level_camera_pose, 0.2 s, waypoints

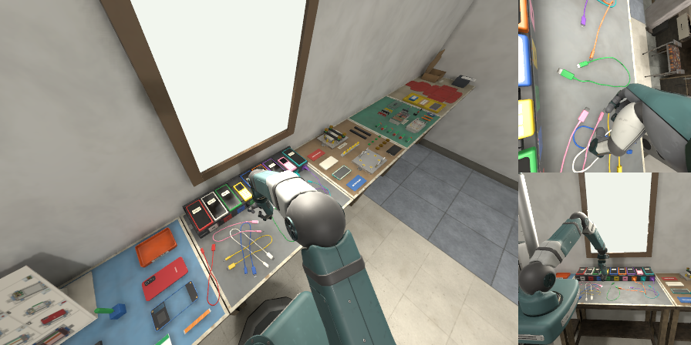R -12 741 359, -52 85 -9, 83 48 -27, 20, tips 17 22 106, 17 72 107, 6 44 74. Base. Head 52 50. Camera 825, 0 77 64, 100 0 0
R497685340448585491583548473020t500500500i500500500m500500500 B500500500 E500500

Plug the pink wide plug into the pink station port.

R496686340454588485584537460021 E499500
